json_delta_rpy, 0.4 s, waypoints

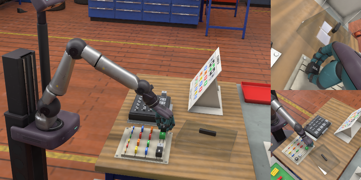R 622 146 44, 0 0 -100, 98 22 0, 22, tips 15 27 124, 24 65 125, 6 64 125, -10 40 61, -21 39 55. Base. Camera 1057 -1339 935, -34 85 -41, 92 38 3

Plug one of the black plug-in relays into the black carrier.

{"arm": {"position": {"x": -20.2, "y": 57.3, "z": 53.6}, "grip": 0.07, "thumb": {"thumb_x": 3.0, "thumb_y": 28.8, "thumb_z": -10.9}, "index": {"index_x": -2.2, "index_y": -15.5, "index_z": -5.0}, "middle": {"middle_x": -0.6, "middle_y": -15.5, "middle_z": -6.1}, "ring": {"ring_x": 0.0, "ring_y": 0.5, "ring_z": -3.2}, "little": {"little_x": 0.0, "little_y": 0.0, "little_z": -2.6}}}
